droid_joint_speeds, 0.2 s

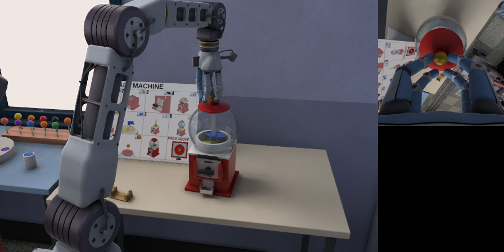R joints 23 17 81 0 82 128, 811 -211 323, 0 0 -100, -88 -48 0, 25, tips 19 -20 147, 18 21 147, -18 13 147, -18 -12 147. Torso joints 271. Base. Camera -308 -373 728, 89 18 -41, 19 -98 -1

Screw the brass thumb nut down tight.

[-0.01, 0.03, -0.04, 0.00, 0.01, 0.63, 0.82, 0.000, 0.000, 0.000, 0.000, 0.000, 0.000, 0.000, -0.014, 0.000, 0.000, 0.014, 0.000, 0.000, 0.000, 0.000, 0.00]
